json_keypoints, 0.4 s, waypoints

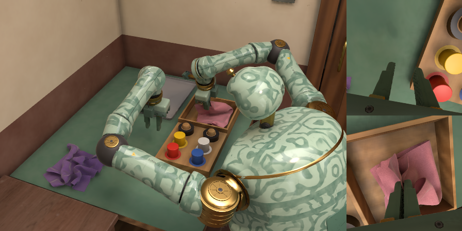R 569 -174 77, 12 -24 -96, 38 -88 27, 2. L 591 84 111, 9 -4 -99, -88 -47 -6, 30. Base. Camera -257 764 955, 59 -54 -59, -69 -72 -3
{"right": {"points": [554.4, -144.8, 192.7, 564.2, -164.0, 74.1, 572.8, -183.9, 80.1]}, "left": {"points": [579.9, 89.7, 230.2, 569.0, 72.7, 109.3, 613.2, 96.2, 112.4]}, "base": [0.0, 0.0, 0.000]}

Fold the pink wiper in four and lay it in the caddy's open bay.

{"right": {"points": [545.2, -123.4, 166.8, 557.4, -147.8, 49.5, 564.9, -165.3, 55.7]}, "left": {"points": [582.0, 138.7, 202.8, 573.6, 133.5, 80.6, 622.4, 143.4, 87.1]}, "base": [-0.1, -0.1, 0.000]}
